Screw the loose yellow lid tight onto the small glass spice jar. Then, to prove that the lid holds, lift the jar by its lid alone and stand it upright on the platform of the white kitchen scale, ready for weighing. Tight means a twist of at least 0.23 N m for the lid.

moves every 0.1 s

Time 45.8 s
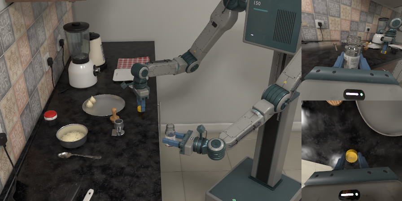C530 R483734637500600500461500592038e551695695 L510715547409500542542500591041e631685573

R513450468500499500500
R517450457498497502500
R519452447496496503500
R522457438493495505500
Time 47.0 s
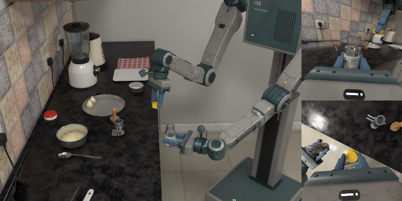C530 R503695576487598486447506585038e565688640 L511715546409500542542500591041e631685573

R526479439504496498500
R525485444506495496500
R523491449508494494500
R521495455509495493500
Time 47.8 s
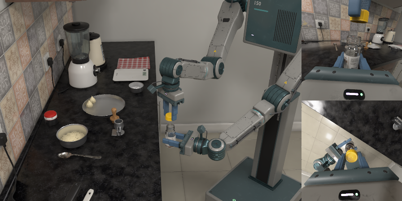C530 R516690545500600500440500580038e567666614 L511715546409500542542499591041e632685573

hold
hold
hold
hold
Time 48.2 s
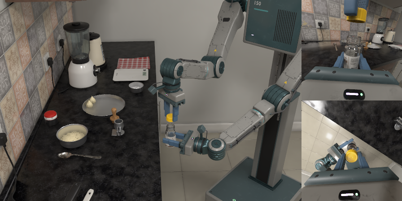C530 R516690544500600500440500580038e567665613 L511715546409500542542500591041e632685573

hold
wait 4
R500501502
R500504502
R500508502
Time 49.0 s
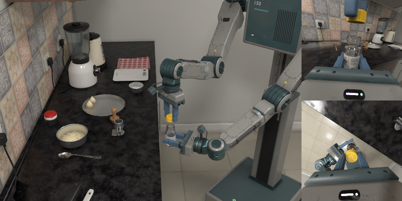C530 R516691544500600500440500580038e567665613 L511715546409500542542500591041e632685573

R500512501
R500514501
R500514501
R501513501
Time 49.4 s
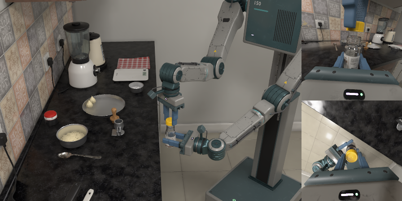C530 R516696544500600500440500580038e568667614 L511715546409500542542500591041e632685573

R501512501
R501510501
R501509502
R501506501
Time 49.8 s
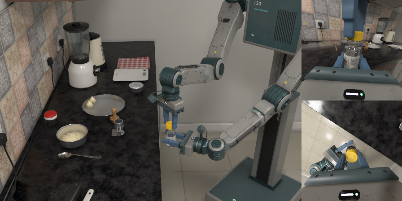C530 R516700544500600500440500580038e568668615 L511715546409500542542500591041e632685573

R501504501
hold
hold
hold
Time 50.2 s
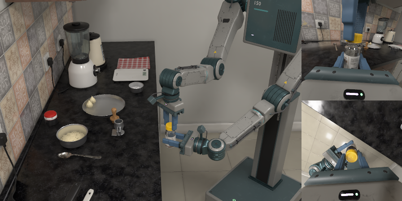C530 R516701544501600500440501580038e568668615 L511715546409500542542499591041e632685573

R501500502500511501500
R501500502500524501500
R501500502500542501500
R501500501501556500500
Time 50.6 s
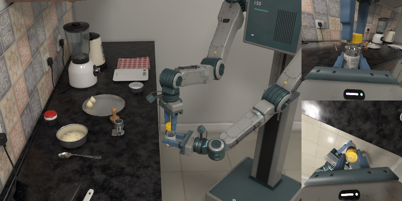C530 R516701544500600500459501591038e568668615 L511715546409500542542500591041e631685573

R501501501501565500500
R501501501501569500500
R501501501500570501500
R501500501500571501500
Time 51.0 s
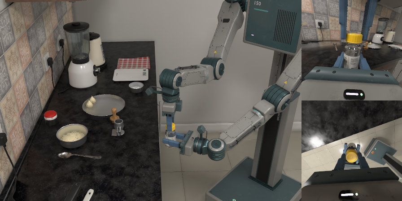C530 R516701544501600500533500594038e568668615 L511715546409500542542499591041e631685573

R501500502500571501500
R500501501500571501500
R500501501500570501500
R500501501500570500500 L501497501500500500500
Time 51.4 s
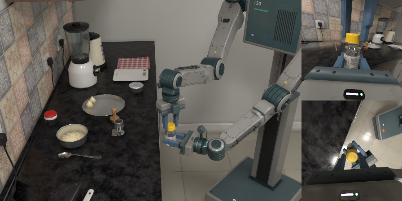C530 R516701544501600500587500550038e568668615 L511715546409500542542500591041e631685573

R500501501500571501500
R500501501500571501500
R501501502500571501500
R501501502500571501500 L502497501
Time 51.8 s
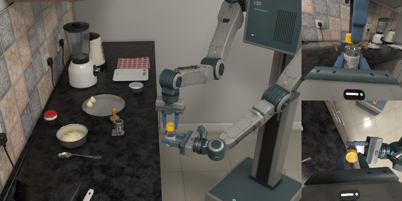C530 R516701544501600500593499462038e568668615 L511715546409500542542500591041e631685573

R501501502500571501500
R501501501500571501500
R500501501500571501500
R500501501500570500500
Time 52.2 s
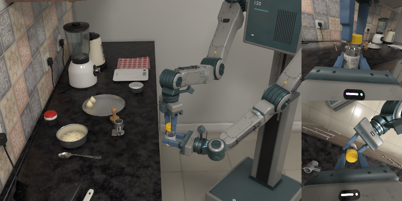C530 R516702544500600500536500407038e568668615 L511715546409500542542500591041e631685573

R500501502500570501500
R500501502500571501500
R501501502501571501500
R501501502501571501500
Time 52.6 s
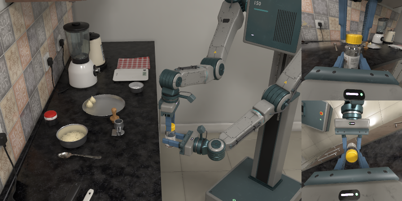C530 R516702544501600500458500409038e568668615 L511715546409500542542500591041e631685573

R501501502501570501500
R500501502500568501500
R500501502500562501500
R500500501500553501500
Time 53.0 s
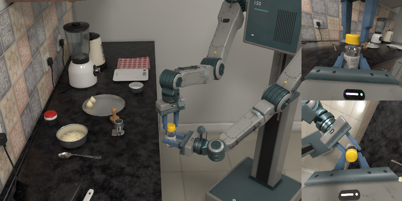C530 R516702544500600500407501462039e568668615 L511715546410500544544499590042e631684571

R501500501500537501500
R500500500499522501500
hold
hold
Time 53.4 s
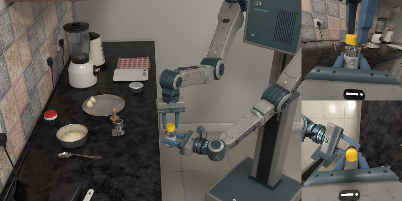C530 R516702544501600501400501491038e568668615 L511715546410501544544499590043e631684571

hold
hold
L501497502499497501533
hold
hold
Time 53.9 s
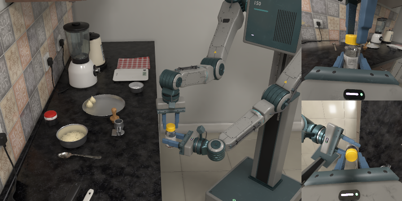C530 R516702544500600500400500493038e568668615 L511715546410500544544499590059e631684571

R500500501
L502500501
hold
hold
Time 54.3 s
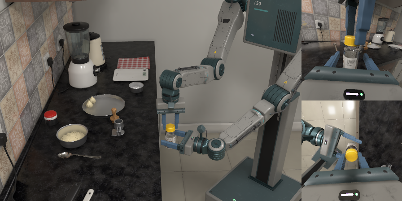C530 R516702544500600500400500494038e568669615 L511715546409500542542500591076e631685573

hold
hold
hold
R501493503 L505498500
R500489506 L509498498
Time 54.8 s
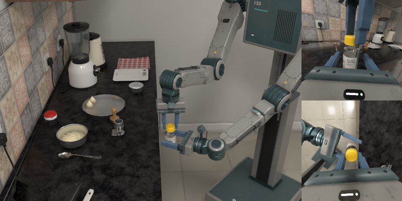C530 R516702544500600500400500494038e568669615 L511715546409500542542500591076e632686573

R497481512 L516498494
R493476520 L523497491
R488474530496500504500 L530498489
R482476540493500508500 L535498487
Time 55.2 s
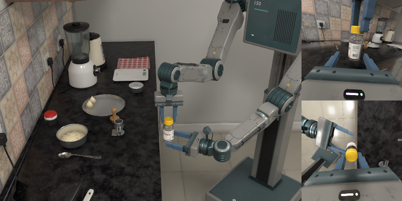C530 R513696549499600499400499494038e567671618 L517715543409500542542500591076e637690574

R478482551491500511500 L537498486
R474489559491500511500 L538497485
R473495563491500509500 L535498486
R472499565492500507500 L531499488
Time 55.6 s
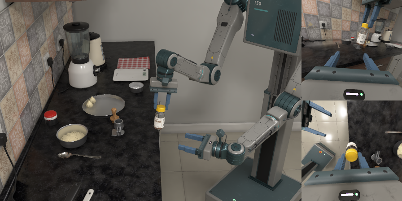C530 R505691568487598488401486495038e566683631 L529715538409500542542500591076e646695574

R472501565493499504500 L523499491
R472501566493499502500 L516499494
R473501566494499499500 L509498497
R474501567495499497500
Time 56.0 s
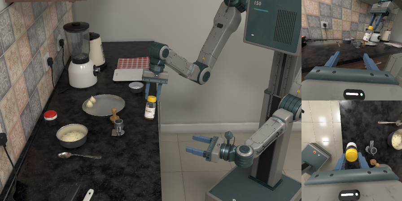C530 R496692589484597479402483496038e557691654 L535715535409500542542500591076e651697573

R475501567498499496500
R475501567500500495500
R476501567503500496500
R476502568505500496500
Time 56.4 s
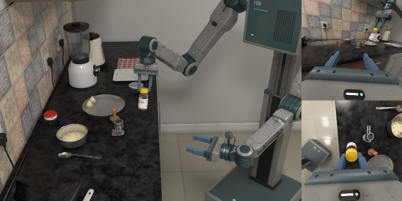C530 R487694612489597478401488495038e545690679 L536715535409500542542500591076e651698573

R475501568506500496500
R475501569508500496500
R475501569509500497500 L502498500
R476501570510500497500
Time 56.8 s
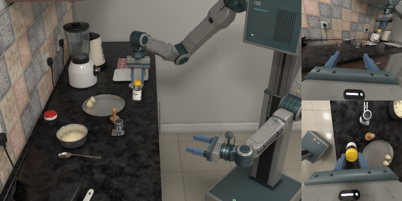C530 R478695635494599486400493494038e537683701 L536715535409500542542500591076e651698573

R476501569510500496500
R476501569510500496500
R475501569508500496500
R475501569506500497500
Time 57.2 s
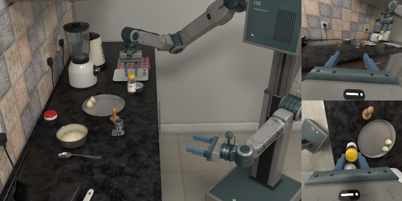C530 R470696658499600497400499494038e533673718 L536715535409500542542500591076e651698573

R474500568
R475500567
R475500567
R475500567
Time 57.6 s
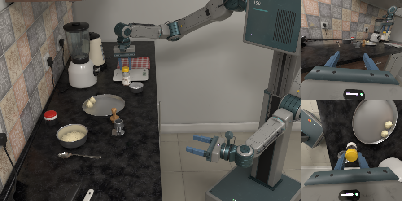C530 R461697681501600500400501494038e531661735 L536715535409500542542500591076e651698573

R475500567
R476501567
R478502565
R481503563
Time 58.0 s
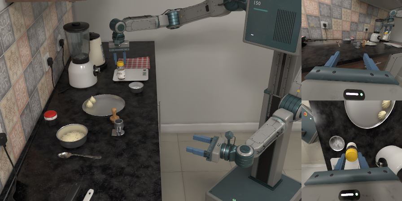C530 R452699703501600500400501494038e532648747 L536715535409500542542500591076e651697572

R485504560
R490505556
R494506552
R498507548
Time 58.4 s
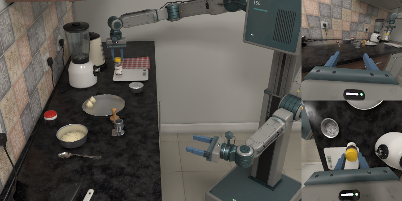C530 R448701723500600500400500494038e533639754 L536715535409500542542500591076e651697572

R501509546
R503510545
R505509542
R505507537
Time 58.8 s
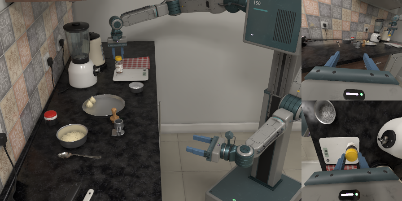C530 R448705738500600500400500494038e534632758 L536715535409500542542500591076e651697572

R505505528
R504503519
R504501510
hold
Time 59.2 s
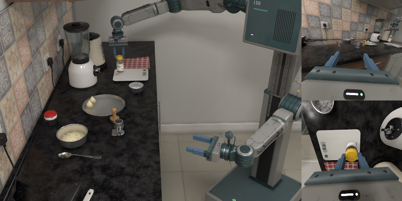C530 R448708745500600500400500494038e535628760 L536715535409500542542500591076e651697572

hold
hold
hold
hold
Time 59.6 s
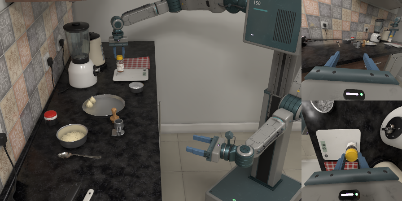C530 R448708746500600500400500494038e535628760 L536715535409500542542500591076e651697572

R504496500 L502499500
R505496499 L502499499
R505496499
hold
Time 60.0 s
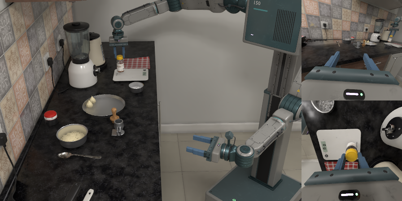C530 R449708745500600500400500494038e535627760 L536715535409500542542500591076e651697572

hold
hold
R506500501
R509503501
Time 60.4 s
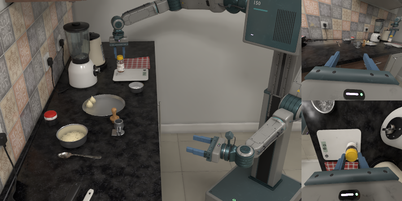C530 R449708745500600500400500494038e535626760 L536715535409500542542500591076e651697572

R512506501
R514509501
R513509501
R511509501
